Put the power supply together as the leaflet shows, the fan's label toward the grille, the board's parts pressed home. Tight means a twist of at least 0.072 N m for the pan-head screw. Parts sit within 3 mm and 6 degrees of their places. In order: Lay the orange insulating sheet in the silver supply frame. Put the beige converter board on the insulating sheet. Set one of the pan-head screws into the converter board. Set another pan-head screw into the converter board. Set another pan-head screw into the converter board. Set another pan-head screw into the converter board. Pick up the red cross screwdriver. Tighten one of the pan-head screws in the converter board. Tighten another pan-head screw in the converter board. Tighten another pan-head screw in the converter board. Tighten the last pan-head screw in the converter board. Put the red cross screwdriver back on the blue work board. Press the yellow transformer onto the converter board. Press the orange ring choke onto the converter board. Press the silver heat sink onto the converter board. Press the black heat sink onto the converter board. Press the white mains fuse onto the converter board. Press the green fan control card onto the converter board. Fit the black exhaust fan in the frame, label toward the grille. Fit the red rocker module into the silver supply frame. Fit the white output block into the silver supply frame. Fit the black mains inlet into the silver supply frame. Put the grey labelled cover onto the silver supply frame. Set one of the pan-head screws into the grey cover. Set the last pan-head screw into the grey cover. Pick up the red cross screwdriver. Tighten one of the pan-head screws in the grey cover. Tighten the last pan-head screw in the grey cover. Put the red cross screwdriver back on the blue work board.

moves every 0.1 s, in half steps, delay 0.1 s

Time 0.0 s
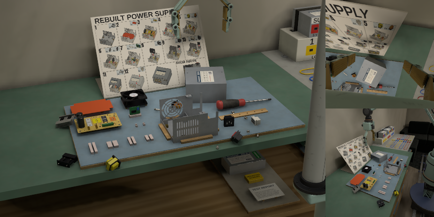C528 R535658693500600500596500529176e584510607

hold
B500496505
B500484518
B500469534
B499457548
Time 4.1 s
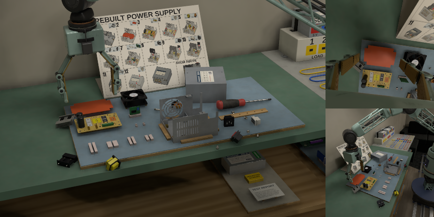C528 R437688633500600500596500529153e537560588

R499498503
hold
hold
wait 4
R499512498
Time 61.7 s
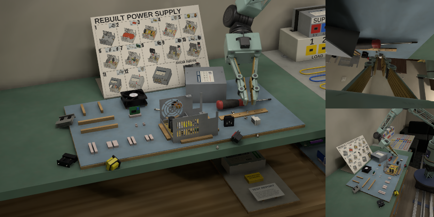C528 R570689622510558419599501513014e628557638

R503496494532444507500
R503498494531444510500
R503496494531446514500
R502498495532446516500
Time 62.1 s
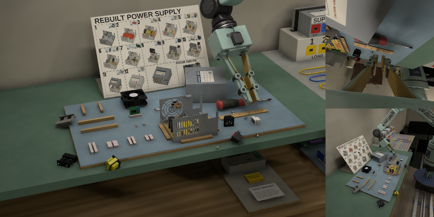C528 R571688621532576443586502551014e622549622

R502498496529446518500
R500500496526446522500
R502500495525446525500
R502498495524446526500
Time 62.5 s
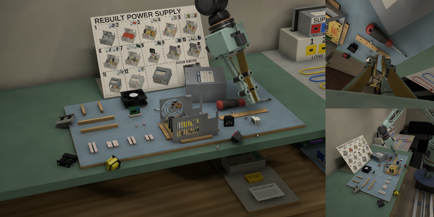C528 R571688620535589472559502580014e623537605

R500500496520446528500
R500502496516446532500
R501502493512446533500
R502502495509448532500
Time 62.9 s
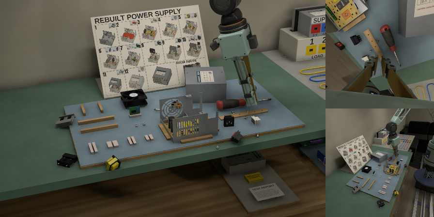C528 R571689619521598494522502598014e631523593

R500506496506450531500
R501508497503456530500
R499512498500470521500
R500514500499486510500
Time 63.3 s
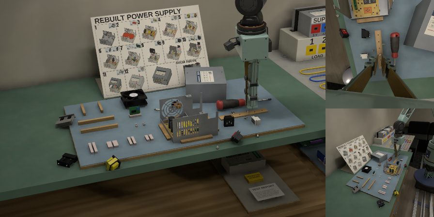C528 R571691618501600500490500599014e639515590

hold
R500502500500500500500
R500500500
hold
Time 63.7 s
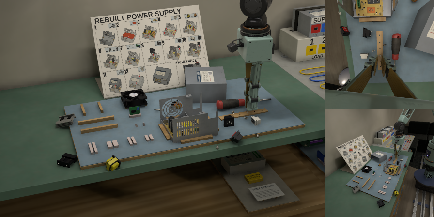C528 R571692618500600500487500599014e639515591

hold
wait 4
R500506500
R500512500
R500516500501500502500
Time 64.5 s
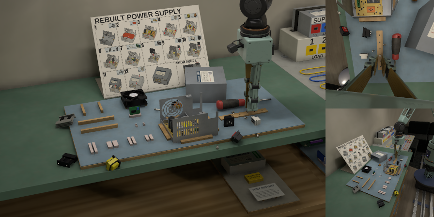C528 R571694618500600500488500599014e638516591

R500514500
R502508499
hold
hold
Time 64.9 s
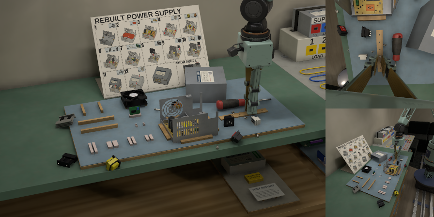C528 R571695618500600500488500599014e638517591

R500500500500500500494
hold
hold
hold
R500500500500500500497
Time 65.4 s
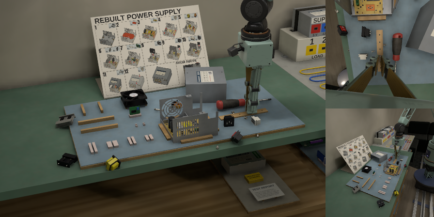C528 R571695618500600500488500599008e638517591

hold
hold
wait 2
R500496500
R500490500
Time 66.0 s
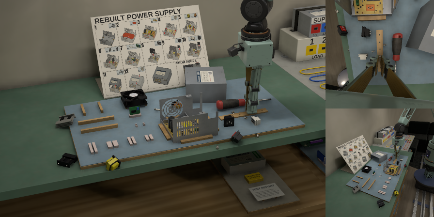C528 R571695618500600500488500599007e638516591

R497482499500498500500
R488470491500486500500
R474458483500472500500
R454458468500458500500
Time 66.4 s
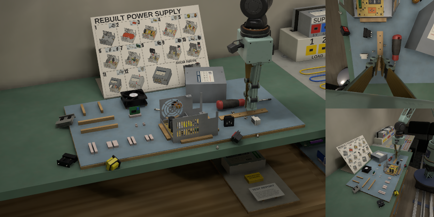C528 R570690617499600500480500598007e640514589

R437468458499446498500
R426478447499440498500
R424484447500440500500
R425492448501442502500
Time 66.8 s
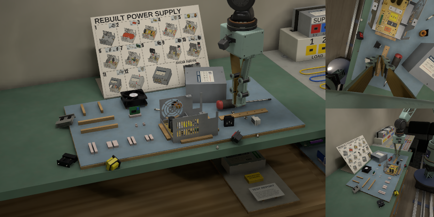C528 R556683607501600500443500582007e635516581

R428502451499444503500
R442524459498450501500
R459540473499460503500
R479536487498476504500
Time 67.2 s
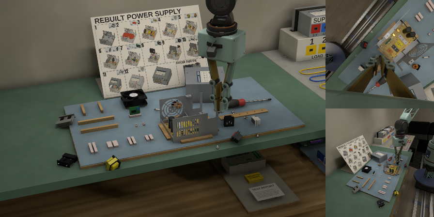C528 R542686597502600501415501553007e625523576

R494520497
R501510502
hold
hold
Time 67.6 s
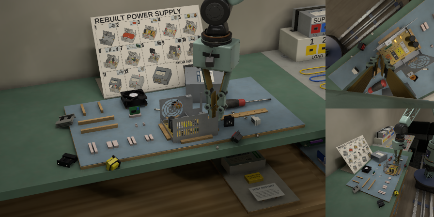C528 R540690596500600500412500547007e624525577

hold
hold
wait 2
R498502497
R495504491
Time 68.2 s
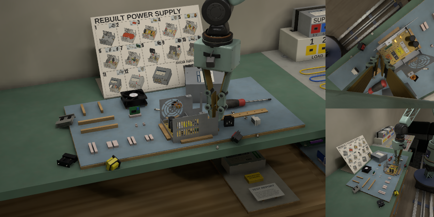C528 R540690596500600500412500547007e624525577

R494508485
R493510483
R492512486
R495512491
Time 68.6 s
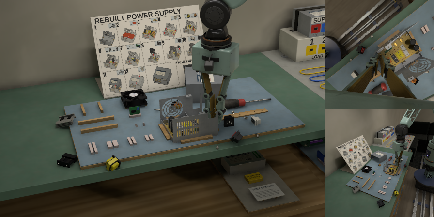C528 R539692593500600500412500547007e622526575

R497508495
R499504498
hold
hold
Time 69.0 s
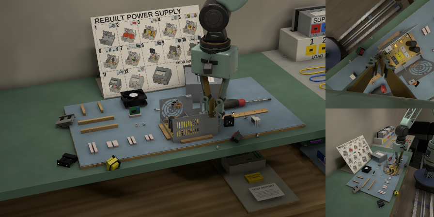C528 R538693592500600500412500547007e622527575

hold
R500502500502500499505
hold
hold
hold
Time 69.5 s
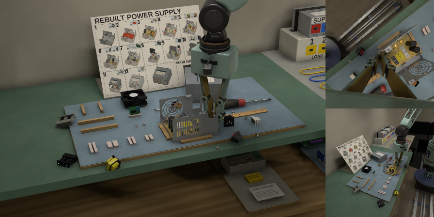C528 R538693592500600500412500547012e622527575

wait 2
R502500499
R503496501
R504486502
R503472505
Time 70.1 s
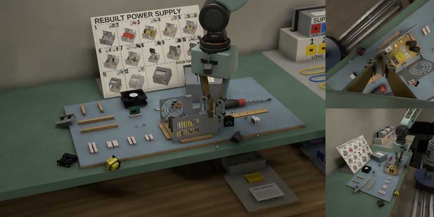C528 R538693592500600500412500547012e622526575

R506442510
R508412514500502500500
R507388505500506500500
R501384490500512500500
